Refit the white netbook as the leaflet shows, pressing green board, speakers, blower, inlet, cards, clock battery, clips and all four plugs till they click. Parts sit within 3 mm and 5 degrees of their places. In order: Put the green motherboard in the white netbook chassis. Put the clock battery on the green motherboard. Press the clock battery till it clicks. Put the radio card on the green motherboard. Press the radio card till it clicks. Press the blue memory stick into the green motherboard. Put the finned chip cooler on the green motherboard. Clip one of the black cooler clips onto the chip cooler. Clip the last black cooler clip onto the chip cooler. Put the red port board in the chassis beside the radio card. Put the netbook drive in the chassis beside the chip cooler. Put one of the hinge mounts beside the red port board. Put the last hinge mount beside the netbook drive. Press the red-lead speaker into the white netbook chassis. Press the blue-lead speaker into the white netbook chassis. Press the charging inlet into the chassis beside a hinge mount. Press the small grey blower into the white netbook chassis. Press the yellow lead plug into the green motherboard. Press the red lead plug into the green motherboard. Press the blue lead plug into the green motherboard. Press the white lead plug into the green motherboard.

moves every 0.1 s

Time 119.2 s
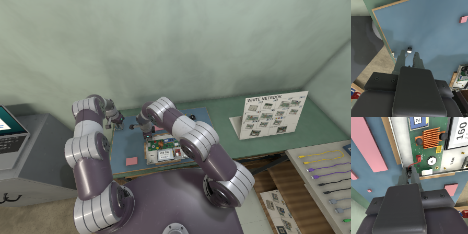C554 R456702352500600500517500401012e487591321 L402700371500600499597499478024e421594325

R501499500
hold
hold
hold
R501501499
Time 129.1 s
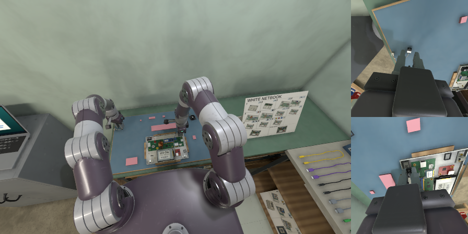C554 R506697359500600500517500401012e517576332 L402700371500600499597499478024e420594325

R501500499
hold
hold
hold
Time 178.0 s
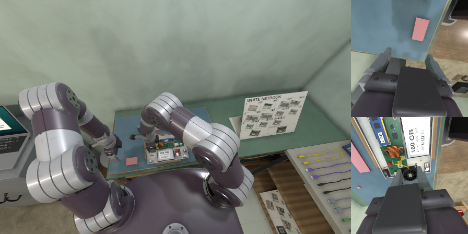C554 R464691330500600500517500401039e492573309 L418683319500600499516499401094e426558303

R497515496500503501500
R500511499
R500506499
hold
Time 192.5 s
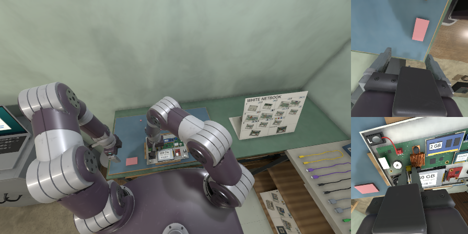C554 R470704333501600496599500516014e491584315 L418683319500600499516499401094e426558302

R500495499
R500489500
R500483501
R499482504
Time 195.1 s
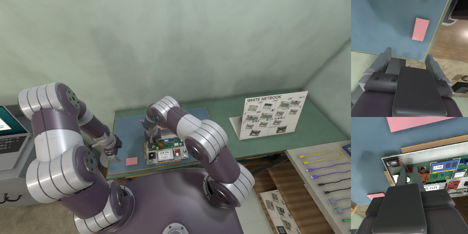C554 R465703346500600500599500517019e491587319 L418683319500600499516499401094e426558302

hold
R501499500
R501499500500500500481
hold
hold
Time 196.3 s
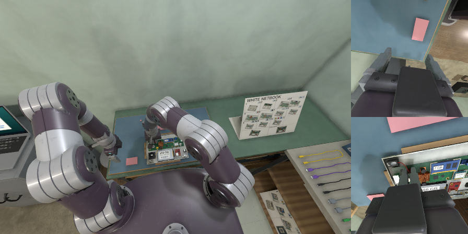C554 R464703347499600504599500517010e491587319 L418683319500600499516499401094e426558303

R501508498501500500500
hold
hold
R501503499
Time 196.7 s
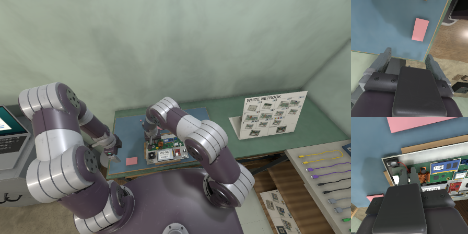C554 R464704347499600505599500516010e490588319 L418683319500600499516499401094e425558303

R501500499
hold
R501500499500500500510
R501500499500500500505
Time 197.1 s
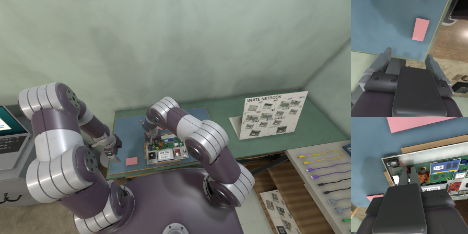C554 R464704346499600505599500516020e491587318 L418683319500600499516499401094e426558302

hold
hold
hold
hold
R502494499
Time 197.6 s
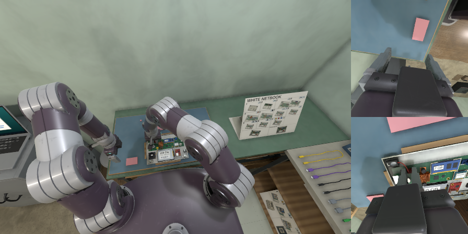C554 R464704346499600505599500516015e491587318 L418683319500600499516499401094e426558302

R501489499
R501484499
R504481500
R514486501
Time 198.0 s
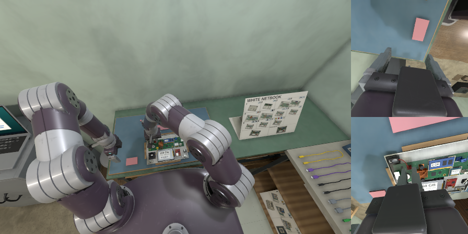C554 R465698346499600505599500516015e493582317 L418683319500600499516499401094e426558302

R526493503499500500515
R541498506498500500500
R554499508498500499500
R557500508498500499500
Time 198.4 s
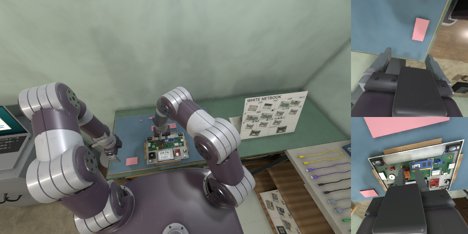C554 R481696349499600503599501516030e502577321 L418683319501600499516499401094e426558302

R552502506498500499500
R539503504
R525503503499500499500
R512503501
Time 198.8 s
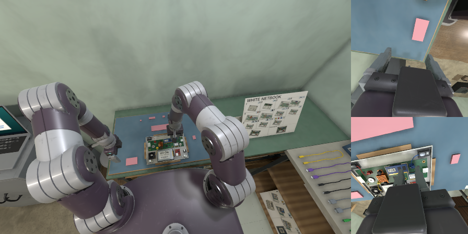C554 R498697351499600500599501517030e511577326 L418683319500600499516499401094e425558302

hold
hold
hold
hold
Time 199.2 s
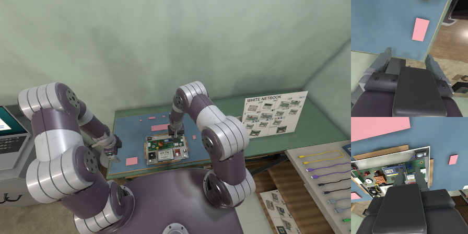C554 R499698352500600500599500517030e512577327 L418683319500600499516499401094e426558302

hold
hold
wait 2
R501500499500495500489
R502501499500490500500
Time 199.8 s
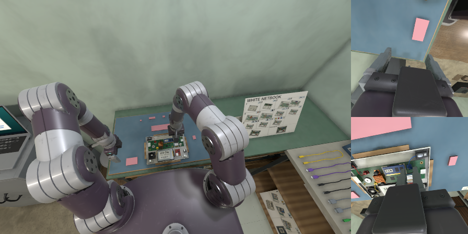C554 R499698352500600500598500521019e512577327 L418683319500600499516499401094e426558302

R503504499500488500500
R503507500501488500500
R502508500
R502508499500498500500
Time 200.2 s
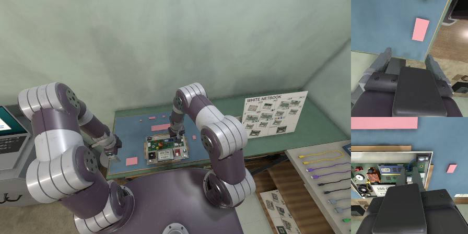C554 R500701352500600500594500534019e512579328 L418683319500600499516499401094e426558302

R501506499
R501504499
hold
hold
hold
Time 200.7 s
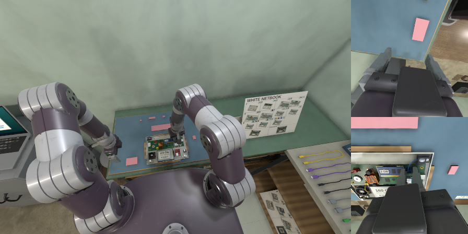C554 R500703352500600500594500534019e512581328 L418683319500600499516499401094e426558302

R500499499500500500481
hold
hold
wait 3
R501499499500501500500
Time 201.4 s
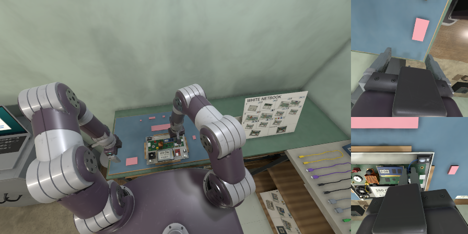C554 R500703352500600500594500534010e512581328 L418683319500600499516499401094e426558302

R500498499500504500500
R499498499500508500500
R498499499500511500500
R499499500500511501500
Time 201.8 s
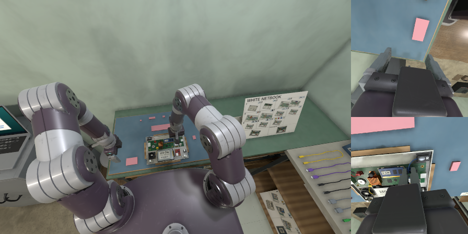C554 R499703352500600500597500524010e511581328 L418683319500600499516499401094e426558302

R499500500501508501500
R500501499501504500500
R501502499
hold
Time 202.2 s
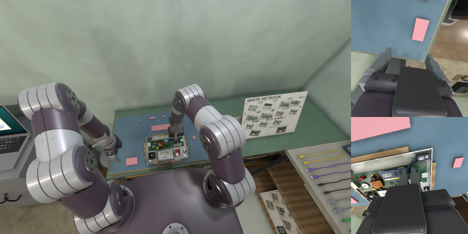C554 R499703352500600501599500516010e511582328 L418683319500600499516499401094e426558302

R500501499
R500501500
R500501501
R500501502
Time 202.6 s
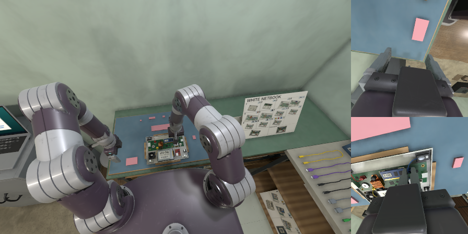C554 R499703352500600500599500516010e511582329 L418683319500600499516499401094e426558303

R500501502
hold
hold
hold
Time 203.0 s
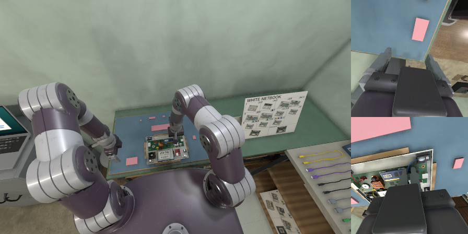C554 R499703352500600500599500516010e511582329 L418683319500600499516499401094e426558303

R501500500500500500510
R501500500500500500505
hold
hold
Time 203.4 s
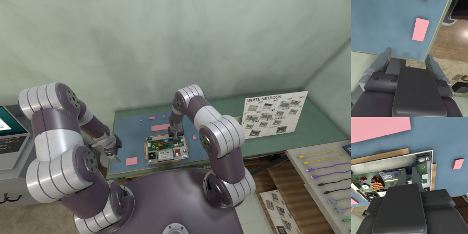C554 R499704352500600500599500516015e511582328 L418683319500600499516499401094e426558302

hold
hold
R501499498
R501498498
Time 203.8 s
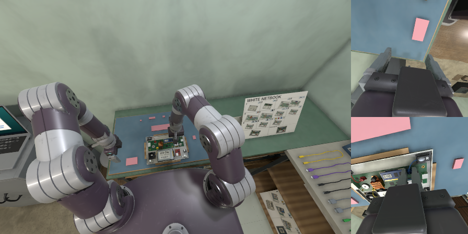C554 R499704352500600500599500516015e511582329 L418683319500600499516499401094e426558302

hold
hold
R500499499500500500485
hold
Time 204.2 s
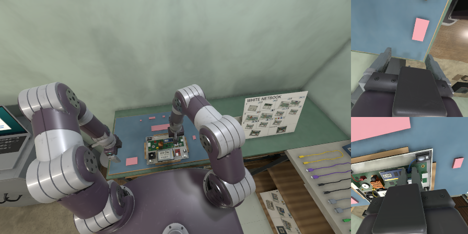C554 R499703352500600500599500516010e511582328 L418683319500600499516499401094e426558302

hold
R501499499
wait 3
R501502499501500501500
R501504499503500501500
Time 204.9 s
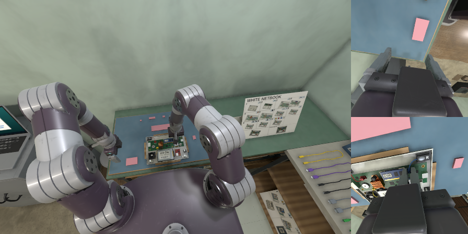C554 R499703352500600501599500517010e511582328 L418683319500600499516499401094e426558302

R501505499503500500500
R501507498502500500500
hold
hold
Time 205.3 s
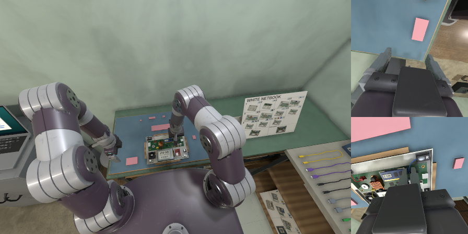C554 R499704353499600505599500516010e511582328 L418683319500600499516499401094e426558303

hold
hold
R501503499
R501501499
R501500499
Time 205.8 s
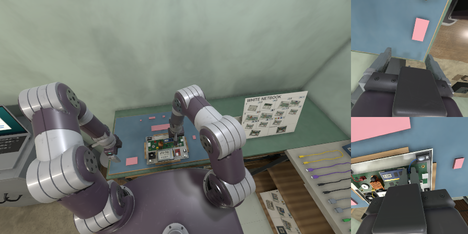C554 R499704352499600505599500516010e511582328 L418683319500600499516499401094e426558303

R501500499500500500510
R501500499500500500505
hold
hold
hold
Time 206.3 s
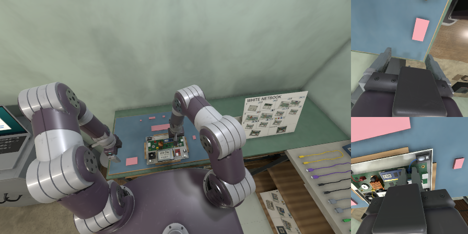C554 R499704352499600505599500516015e511582328 L418683319500600499516499401094e426558302

hold
R500495499
R501489499
R501483498
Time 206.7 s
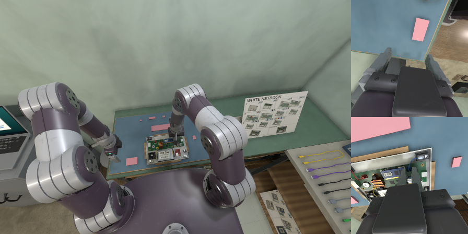C554 R499702352499600505599500516015e511580327 L418683318500600499516499401094e426558302

R502481497
R508487490499500500500
R516495482497500500515
R518500479497500499500
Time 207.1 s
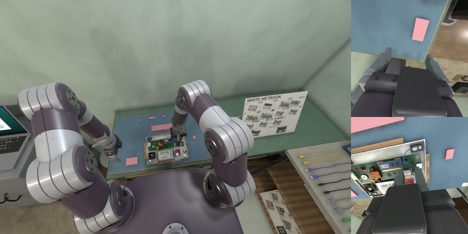C554 R503697347499600502599500516030e514574325 L418683319500600499516499401094e426558302

R517503479497500499500
R511503487
R505502495
R501501498
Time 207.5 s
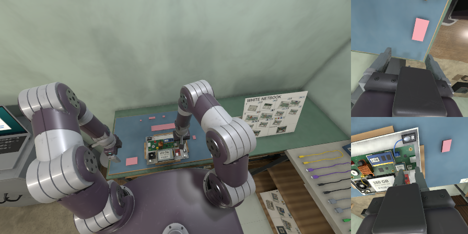C554 R507698342500600500599500517030e515574325 L418683319500600499516499401094e426558302

hold
R501500499
hold
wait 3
R500499499500500500489
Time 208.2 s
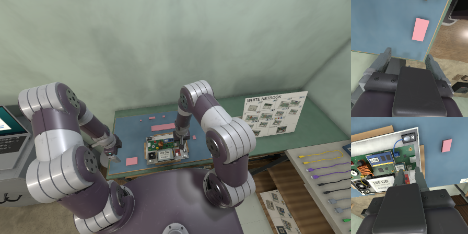C554 R507698342500600500599500516030e515574325 L418683319500600499516499401094e426558302

hold
R501500499
hold
R501502499
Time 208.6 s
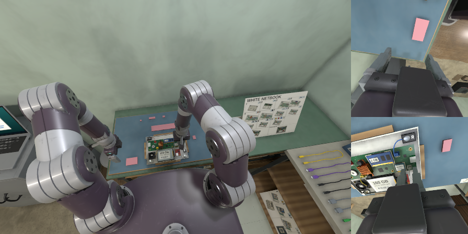C554 R507698342500600500599500516019e515574325 L418683319500600499516499401094e426558302

R501505499
R501508499
R500509500
R500507500
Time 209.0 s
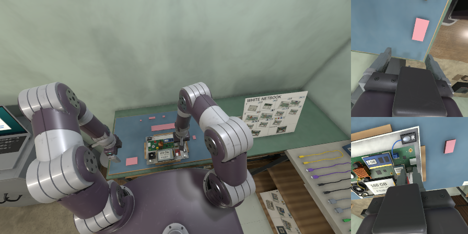C554 R507702342500600500599500516019e515577326 L418683319500600499516499401094e426558302

R501504499
R501503499
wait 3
R501499499500500500481
hold
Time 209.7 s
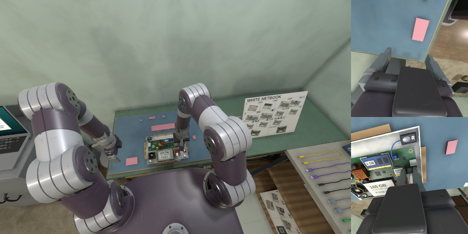C554 R507703342500600500599500516019e514579327 L418683319500600499516499401094e426558302

hold
hold
hold
hold
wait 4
